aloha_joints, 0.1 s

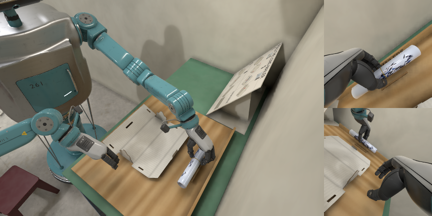R joints 82 25 -76 105 37 -68 67, 574 4 92, 11 22 -97, 95 28 17, 48, tips 15 15 124, 21 78 125, 4 78 125. L joints 76 14 -28 47 21 -62 25, 775 249 66, 12 -10 -99, -98 -19 -10, 28, tips 15 -24 124, 21 -67 125, 4 -67 125. Torso joints 214. Camera 897 -84 673, -47 49 -73, 69 72 4
[1.318, 0.236, -0.489, 0.823, 0.373, -1.081, 0.437, 0.29, 0.015, -0.024, 0.124, 0.021, -0.067, 0.125, 0.004, -0.067, 0.125, 1.437, 0.439, -1.323, 1.836, 0.643, -1.193, 1.168, 0.50, 0.015, 0.015, 0.124, 0.021, 0.078, 0.125, 0.004, 0.078, 0.125, 0.214]

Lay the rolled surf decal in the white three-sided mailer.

[1.239, 0.309, -0.498, 1.105, 0.383, -1.247, 0.518, 0.13, 0.016, -0.039, 0.121, 0.021, -0.058, 0.122, 0.004, -0.061, 0.123, 1.436, 0.439, -1.324, 1.835, 0.641, -1.193, 1.169, 0.50, 0.015, 0.015, 0.124, 0.021, 0.077, 0.125, 0.004, 0.079, 0.125, 0.215]
